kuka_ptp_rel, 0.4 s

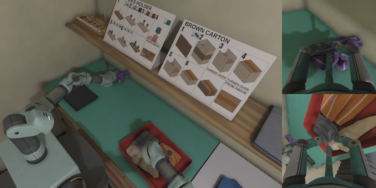R joints 111 56 -118 133 -128 58 61, 461 -177 131, 41 33 -85, -88 -8 -46, 29, tips 0 -23 146, 19 12 147, -20 11 146. L joints 86 32 -130 46 -157 47 48, 772 523 57, 68 57 -46, 71 -37 60, 20, tips 0 18 147, 16 -9 146, -16 -9 146. Torso joints 296. Base. Camera 47 -437 1043, 53 46 -71, 70 -71 6

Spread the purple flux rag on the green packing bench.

R: GRIP(29.2)
L: PTP_REL {A1 -0.38, A2 -0.38, A3 0.26, A4 -1.29, A5 0.76, A6 -0.73, A7 -0.58}
